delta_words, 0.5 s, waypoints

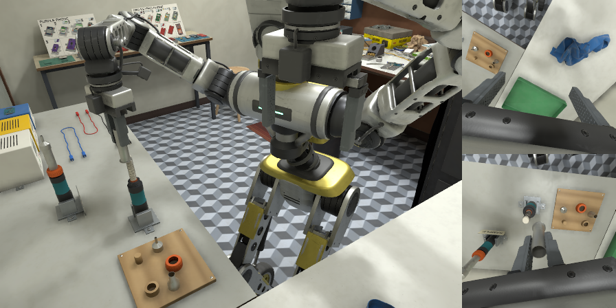R -269 341 663, 0 100 -1, 75 0 -66, 21. L 90 206 407, 0 100 0, 75 0 -66, 110. Base. Camera 614, -3 51 86, 100 5 0

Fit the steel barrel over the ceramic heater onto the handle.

R left 5 up 6 away 30 tipaway 0 close 20 L right 0 B500500500
